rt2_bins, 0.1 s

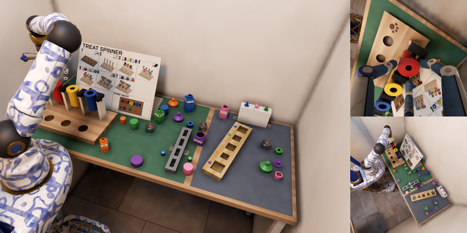R 476 188 178, 2 0 -100, 100 -3 2, 56, tips 0 -36 146, 32 18 147, -30 19 146. Base. Camera -297 -598 838, 73 20 -66, 31 -95 5

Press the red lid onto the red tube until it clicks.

0 127 128 129 128 128 128 152 128 128 128 128 128 128 128 128 128 128 128 128
